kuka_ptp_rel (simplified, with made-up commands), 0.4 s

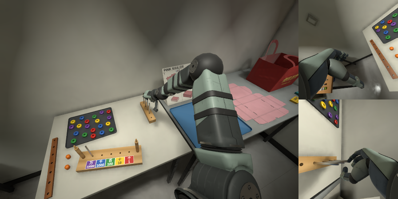R joints 131 35 -7 93 -8 13 -68, 592 -432 160, 25 -38 -89, 92 39 10, 9, tips 14 24 91, 15 55 91, 5 36 62, -9 34 55. L joints 156 30 17 108 35 -7 -19, 541 288 308, 0 1 -100, -99 -13 0, 81, tips 13 10 103, 18 -89 104, 3 -89 105, -11 -90 102. Torso joints 731. Base. Head -38 42. Camera 120 -53 711, 58 -46 -67, -62 -78 0

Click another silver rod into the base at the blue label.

R: PTP_REL {A1 -3.90, A2 1.04, A3 1.95, A4 -1.26, A5 -0.54, A6 1.85, A7 -1.05}
R: GRIP(9.2)
L: PTP_REL {A1 0.06, A2 -0.04, A3 0.03, A4 -0.11, A5 0.04, A6 -0.17, A7 -0.03}
SET_torso({t1 -0.9})
